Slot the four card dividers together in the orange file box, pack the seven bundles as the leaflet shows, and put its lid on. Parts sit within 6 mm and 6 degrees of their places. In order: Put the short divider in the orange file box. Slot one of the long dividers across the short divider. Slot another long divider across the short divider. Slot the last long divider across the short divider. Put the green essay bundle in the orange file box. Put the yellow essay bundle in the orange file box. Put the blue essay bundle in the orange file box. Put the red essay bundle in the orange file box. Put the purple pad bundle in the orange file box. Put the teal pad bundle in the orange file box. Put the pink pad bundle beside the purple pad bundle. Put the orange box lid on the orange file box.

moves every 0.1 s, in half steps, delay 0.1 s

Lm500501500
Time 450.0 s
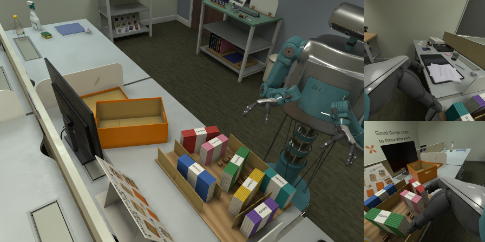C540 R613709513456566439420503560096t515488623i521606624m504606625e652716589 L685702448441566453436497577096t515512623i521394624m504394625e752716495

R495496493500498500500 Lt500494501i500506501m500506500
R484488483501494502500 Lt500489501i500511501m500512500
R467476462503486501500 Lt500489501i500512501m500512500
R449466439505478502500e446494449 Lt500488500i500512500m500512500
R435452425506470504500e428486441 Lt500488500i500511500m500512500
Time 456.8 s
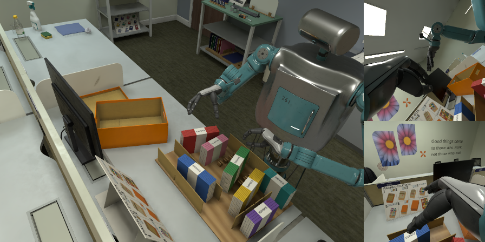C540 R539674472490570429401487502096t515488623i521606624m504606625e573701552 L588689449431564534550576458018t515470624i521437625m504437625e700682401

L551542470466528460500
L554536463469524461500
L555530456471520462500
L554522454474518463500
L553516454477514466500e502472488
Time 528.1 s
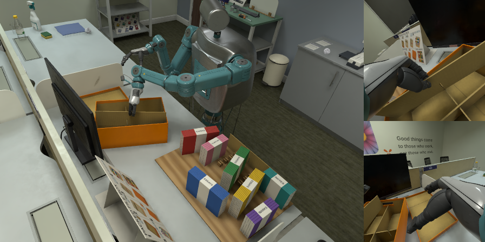C540 R444698607473570434404488527096t515488623i521606624m504606625e504734654 L451728534484598492489506599000t515459624i521446626m505445625e522677532

L500520500500484500500
L500524500498490501500
L500524500
L500520500
L500512500
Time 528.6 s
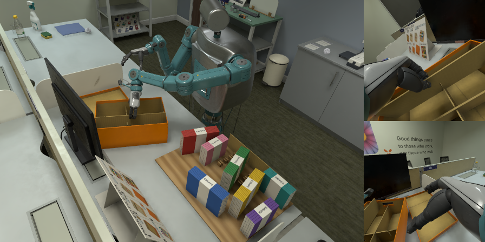C540 R444698607473570434404488527096t515488623i521606624m504606625e504734654 L452734534485598490477507597000t515459624i521446626m505445625e521680538

hold
hold
hold
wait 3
L498506501502500499500
L496512502
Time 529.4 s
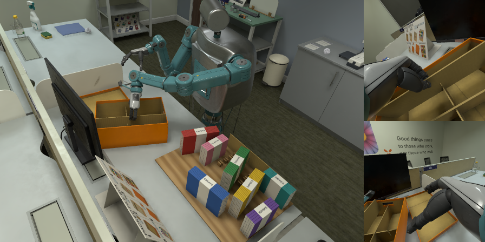C540 R444698607473570434404488527096t515488623i521606624m504606625e504734654 L451735534485598490477506597000t515459624i521446626m505445625e521681538

L498514501
L500516500
L500518500
L500518500e495500509
L500518500e495502509
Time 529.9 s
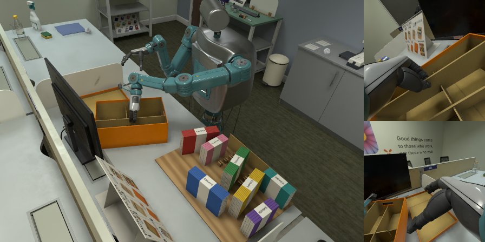C540 R444698607473570434404488527096t515488623i521606624m504606625e504734654 L451740534485598491477506597000t515459624i521446626m505445625e521682540

L500522500502500499500
L500530500
L500532500500500500500t503486495i499511495m499504499
L500532500
L500528500
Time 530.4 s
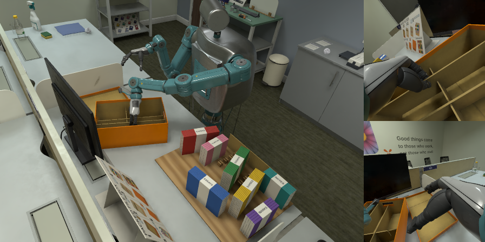C540 R444698607473570434404488527096t515488623i521606624m504606625e504734654 L451747534486599491477505597000t515459624i522446626m504445625e521685543

L500522500
L500516500
L500512500
L500510500
L500508500
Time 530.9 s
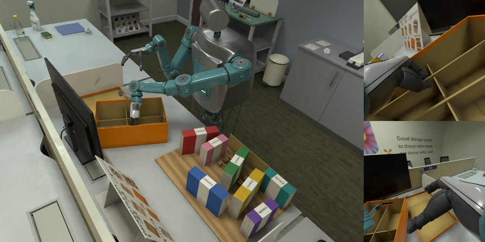C540 R444698607473570434404488527096t515488623i521606624m504606625e504734654 L451752534485599491477506597000t516459624i522446625m503445625e521688547

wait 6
Lt501493498i499506498m500502499
Lt501500500i500501500m500501500
Lt500501500i500499500m500499500
Lt500501500i500498500m500498500
Lt500502500i500498500m500497500
Lt500502500i500497500m500497500
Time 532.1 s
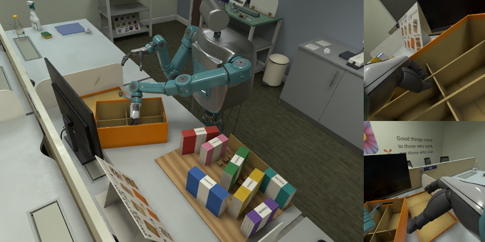C540 R444698607473570434404488527096t515488623i521606624m504606625e504734654 L451752534485599491477506597002t516461625i522444626m503444625e521688547

Lt500506500i500495500m500496500
Lt500505500i500496500m501497500
Lt500503500
Lm501500500
hold
hold
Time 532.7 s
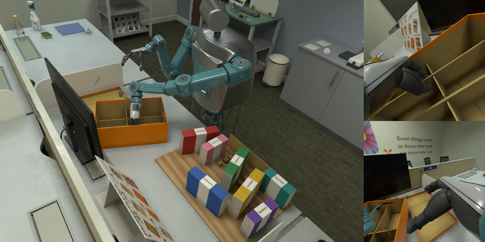C540 R444698607473570434404488527096t515488623i521606624m504606625e504734654 L451753534485599491477505597012t515467625i522439626m504439625e521688547

L500490500
L500478500
L500460500
L500444500
L500432500
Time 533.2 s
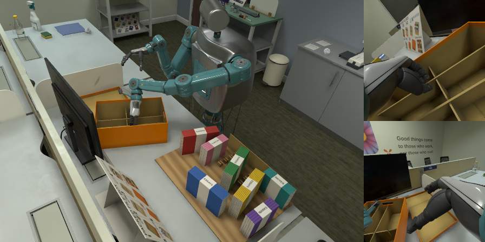C540 R444698607473570434404488527096t515488623i521606624m504606625e504734654 L451745534485598491477506597012t515467625i522439626m504440625e521685542

L500426500
L500428500e494458481
L500436500
L500454500
L500472500
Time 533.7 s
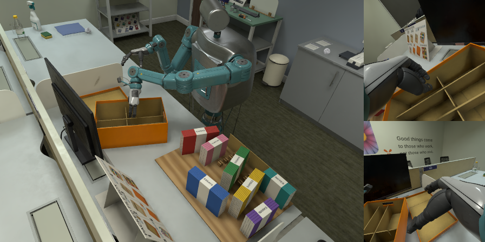C540 R444698607473570434404488527096t515488623i521606624m504606625e504734654 L451728534485598491477506597012t515467625i522439626m504440625e520677538

hold
L500496500
L500500500
hold
B499499500
B495493499
B488481497
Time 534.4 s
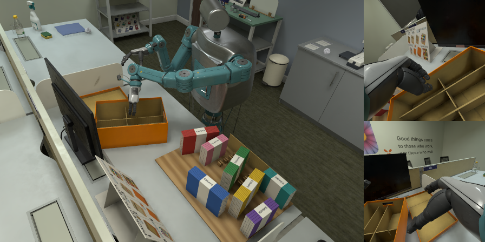C540 R444698607473570434404488527096t515488623i521606624m504606625e504734655 L451726535485599491477505597012t515467625i522439626m504440625e520675539

B480468495
B474459494
B471456494
B473458494
B477465495
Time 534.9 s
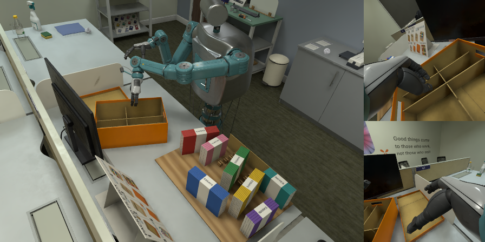C540 R446698634471570434405488529096t515488623i521606624m504606625e507734682 L451726561485598491479506598012t515467625i522439626m504440625e520675565

B484476496
B493489498
hold
hold
hold
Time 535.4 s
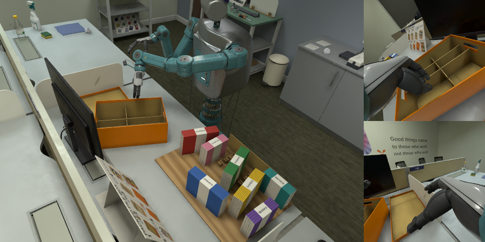C540 R447698646471570435405488529096t515488623i521606624m504606625e508734691 L452726573485598491480506598012t515467625i522439626m504440625e521675574

hold
hold
hold
L509494490500502500500t500501500i499500500m500499500
L520484481500504500500t500503500i499497500m500497500
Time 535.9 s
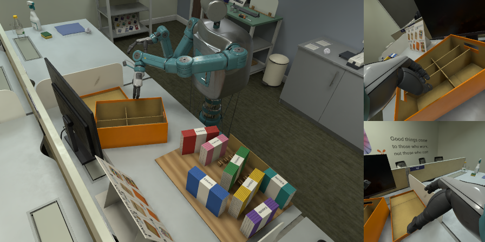C540 R447698645471570435405488529096t515488623i521606624m504606625e508734690 L452726572485599491480506598012t515467625i522439626m504440625e521675573

L534470462501510502500e526480416
L549456445500514504500e541452390
L565444428500516504500e555422382
L577438420501518502500e574406385
L583438418501520502500e591422391
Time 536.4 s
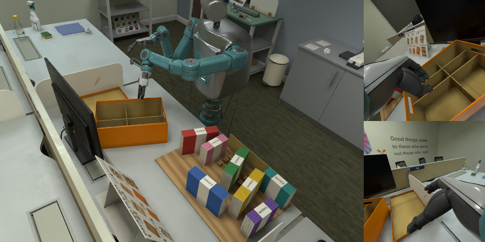C540 R447698645471570435405488529096t515488623i521606624m504606625e508734690 L462716561481598492490506599018t515469625i521436626m504437625e529665550

L583442418501520502500e602446402
L586448419501522502500
L591452421501522502500
L596458424501522502500
L599466425501520502500
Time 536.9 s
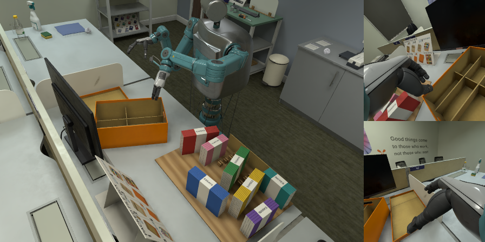C540 R447698645471570435405488529096t515488623i521606624m504606625e508734691 L485702540477597496509506599018t515470625i521436626m504437625e558652524

L602474428501522502500
L607480430502522504500
L611488433502522504500
L612492436502522504500
L613498438503522503500
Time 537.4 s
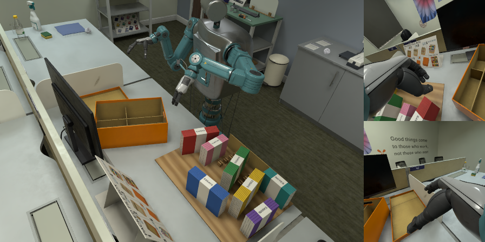C540 R447698645471570435405488529096t515488623i521606624m504606625e508734691 L513695521473596502530506595018t515470625i521436626m504437625e601657515

L616504441503520501500
L617512443501520502500e640556572
L619518447502522504500e628558584
L618522451503522503500e606554588
L619524453503522503500e583546587
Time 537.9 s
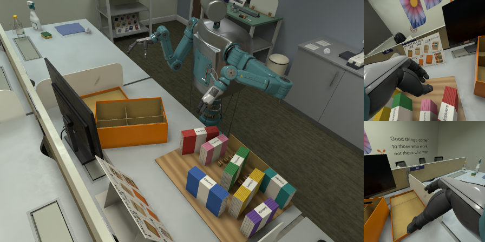C540 R447698645471570435405488529096t515488623i521606624m504606625e508734691 L544696506471595509548506588018t515470625i521436626m504437625e640672530

L619530457503522503500e567540583
L618536460503520501500e549534573
L615542463501520502500e534532562
L614548468501520502500e524532553
L616554472503518501500e515530541
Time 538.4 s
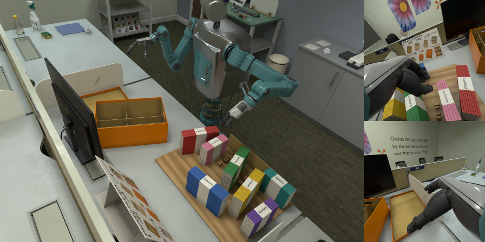C540 R447698645471570435405488529096t515488623i521606624m504606625e508734690 L575705495470594517563506577018t515470625i521436626m504437625e657682551

L615556474503518501500e508524529
L614556477503520501500e500522515
L610556478503520501500e494518502
L600552480503516501500
L586544482502514499500
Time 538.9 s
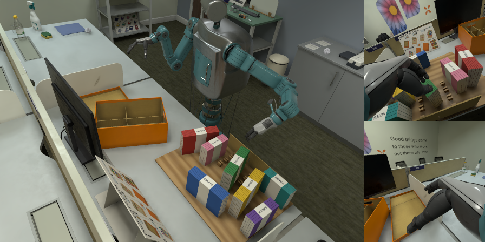C540 R447698645471570435405488529096t515488623i521606624m504606625e508734691 L606719488471593524575506565018t515470625i521436626m504437625e658689558

L562532487499510498500
L536518492499506498500
L517508495
hold
L502502499
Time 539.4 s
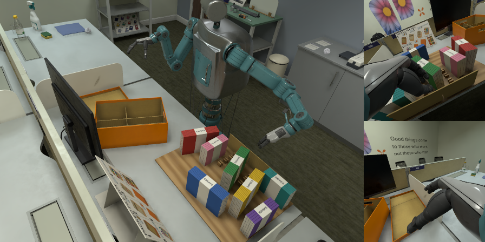C540 R447698645471570435405488529096t515488623i521606624m504606625e508734690 L621727485473592527580506559018t515470625i521436626m504437625e657690555

hold
L500500500
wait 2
L500510500
L497524499
L497540497
